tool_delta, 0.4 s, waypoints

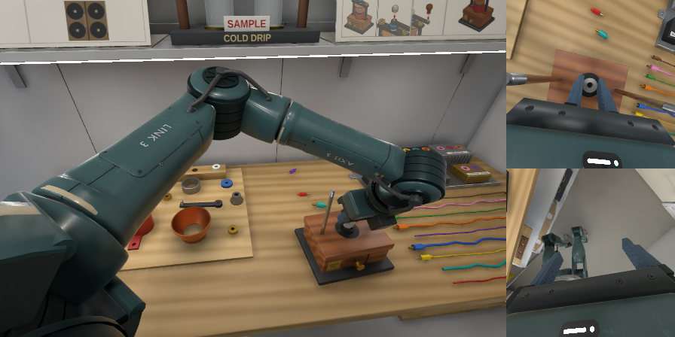R 394 179 -43, 0 100 0, 82 0 -57, 110. L 209 389 364, -10 88 46, 98 0 21, 25. Base. Head 35 35. Camera 1259, 0 58 82, 100 0 0

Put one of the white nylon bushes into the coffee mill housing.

L496501507500500500475 B500500500 E500500
